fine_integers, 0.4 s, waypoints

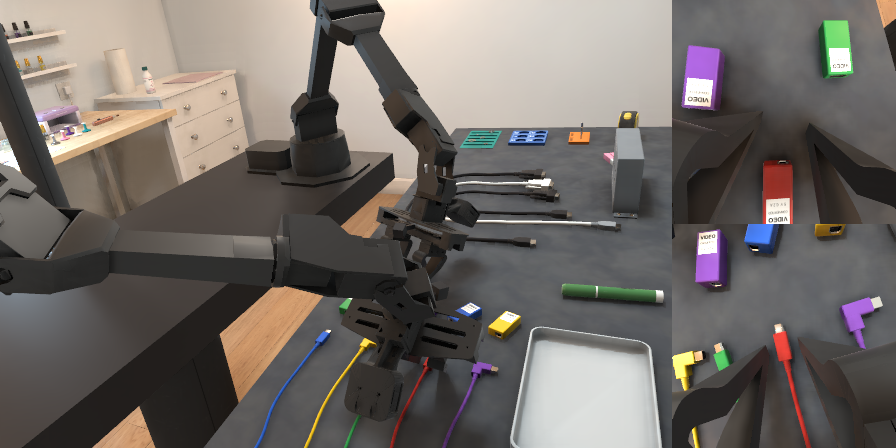R 493 -8 792, -1 44 -90, 100 -1 -2, 26. L 400 140 795, -17 -38 -91, -92 40 1, 38. Camera 695 -472 1225, -50 76 -42, 86 49 -13
49324,-839,79242,-19788,-19439,-4349,2590,39964,13962,79479,15192,-23047,3264,3800

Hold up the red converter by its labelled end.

49351,-817,79300,-19764,-19449,-4392,2653,40335,15328,84479,15136,-23079,3375,3801
